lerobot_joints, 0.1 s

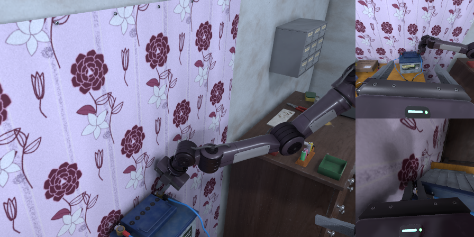R joints 44 0 -18 49 30 -71 -67, 723 -233 187, 38 -28 -88, -70 53 -47, 12. L joints -15 40 34 129 -66 12 -127, 454 220 431, 60 -76 -25, -79 -62 -2, 110. Torso joints 833. Camera 764 599 917, -10 -87 -47, -99 11 1
{"right_j1.pos": 43.8, "right_j2.pos": -0.1, "right_j3.pos": -18.3, "right_j4.pos": 48.6, "right_j5.pos": 30.0, "right_j6.pos": -70.7, "right_j7.pos": -67.4, "right_grip.pos": 11, "left_j1.pos": -14.6, "left_j2.pos": 39.7, "left_j3.pos": 33.6, "left_j4.pos": 128.5, "left_j5.pos": -65.8, "left_j6.pos": 12.0, "left_j7.pos": -127.0, "left_grip.pos": 100, "t1.pos": 832.6}

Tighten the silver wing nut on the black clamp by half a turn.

{"right_j1.pos": 43.4, "right_j2.pos": 0.2, "right_j3.pos": -18.9, "right_j4.pos": 50.0, "right_j5.pos": 30.5, "right_j6.pos": -71.8, "right_j7.pos": -67.7, "right_grip.pos": 11, "left_j1.pos": -14.6, "left_j2.pos": 39.7, "left_j3.pos": 33.6, "left_j4.pos": 128.5, "left_j5.pos": -65.8, "left_j6.pos": 12.0, "left_j7.pos": -127.0, "left_grip.pos": 100, "t1.pos": 832.7}
